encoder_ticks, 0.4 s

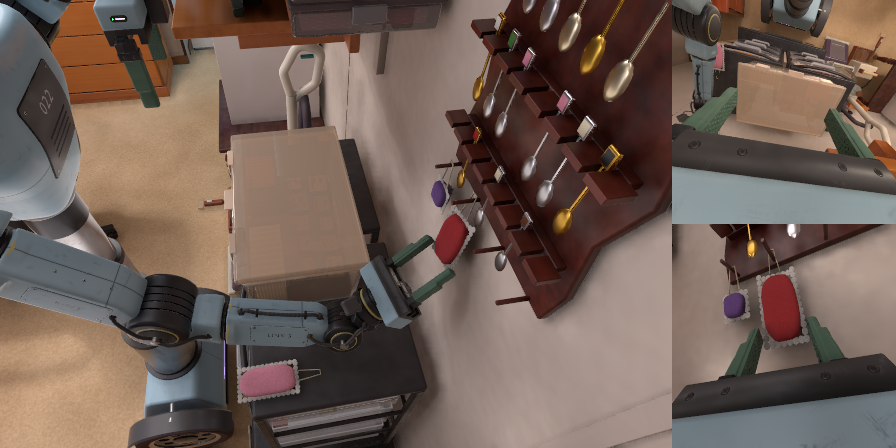R joints 38 5 7 44 -19 53 -156, 682 -282 317, 74 15 66, 19 -98 1, 57. L joints 129 10 -86 98 129 -94 91, 291 -31 520, 0 0 -100, 0 100 0, 110. Torso joints 537. Camera 454 -597 866, 12 59 -80, 99 -17 2
2482,2106,2126,2543,1828,2647,277,57,3512,2161,1065,3161,3518,978,3080,110,537

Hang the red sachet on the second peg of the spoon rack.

2485,2107,2127,2533,1828,2653,275,52,3512,2161,1065,3160,3518,978,3079,110,537
